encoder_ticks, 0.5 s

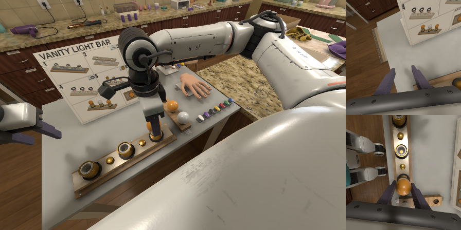R joints 93 36 -87 118 -86 93 3, 372 -113 966, 0 0 -100, 98 -19 0, 51. L joints 86 46 -78 113 -108 95 53, 499 200 989, 34 6 -94, -18 -98 -13, 57. Torso joints 368. Base. Head -32 52. Camera 134 -40 1331, 53 -33 -78, -53 -85 0
3105,2455,1058,3391,1071,3108,2084,51,3026,2566,1164,3335,814,3130,2653,57,368,0,0,2048,1683,2635

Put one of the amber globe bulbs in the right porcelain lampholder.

3108,2457,1050,3388,1073,3102,2588,46,3026,2566,1164,3334,813,3129,2653,57,369,0,0,2048,1683,2635
